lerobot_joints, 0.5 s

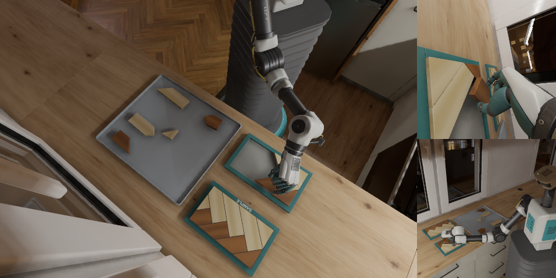R joints 31 0 64 -41 -60 16, 610 -342 45, -2 -51 -86, 96 -26 13, 29, tips 15 17 124, 15 77 125, 6 45 63, -10 42 56, -22 42 51. Torso joints 442. Base. Camera 702 -619 851, -38 15 -91, 38 92 -1
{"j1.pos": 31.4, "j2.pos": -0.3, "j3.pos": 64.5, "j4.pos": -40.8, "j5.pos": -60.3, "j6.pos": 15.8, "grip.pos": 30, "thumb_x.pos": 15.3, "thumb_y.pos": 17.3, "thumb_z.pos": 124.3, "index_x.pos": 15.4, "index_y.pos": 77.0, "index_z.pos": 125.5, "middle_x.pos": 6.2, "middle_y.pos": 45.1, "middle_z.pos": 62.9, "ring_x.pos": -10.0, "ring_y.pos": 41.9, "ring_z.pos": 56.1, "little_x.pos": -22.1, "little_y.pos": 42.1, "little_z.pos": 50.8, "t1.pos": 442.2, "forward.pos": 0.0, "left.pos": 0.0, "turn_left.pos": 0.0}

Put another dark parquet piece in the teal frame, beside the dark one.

{"j1.pos": 27.7, "j2.pos": -0.2, "j3.pos": 64.4, "j4.pos": -46.3, "j5.pos": -53.4, "j6.pos": 23.4, "grip.pos": 14, "thumb_x.pos": 15.6, "thumb_y.pos": 25.9, "thumb_z.pos": 123.2, "index_x.pos": 16.1, "index_y.pos": 69.1, "index_z.pos": 124.5, "middle_x.pos": 6.2, "middle_y.pos": 44.3, "middle_z.pos": 62.6, "ring_x.pos": -10.2, "ring_y.pos": 42.1, "ring_z.pos": 56.0, "little_x.pos": -21.4, "little_y.pos": 41.3, "little_z.pos": 51.3, "t1.pos": 442.2, "forward.pos": 0.0, "left.pos": -0.1, "turn_left.pos": 0.0}
